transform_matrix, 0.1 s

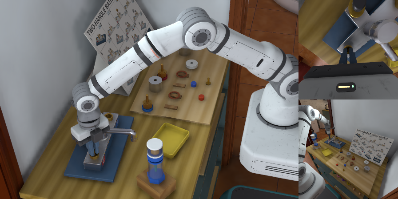R 618 337 76, 1 0 -100, -58 -82 0, 7. Camera 106 1329 1230, 23 -72 -65, -96 -28 -3
matrix: 0.816 -0.579 0.005 0.618 -0.579 -0.816 -0.002 0.337 0.006 -0.001 -1.000 0.076; gripper: 0.007

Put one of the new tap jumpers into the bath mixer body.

matrix: 0.816 -0.579 0.005 0.617 -0.579 -0.816 -0.003 0.336 0.006 -0.001 -1.000 0.075; gripper: 0.020
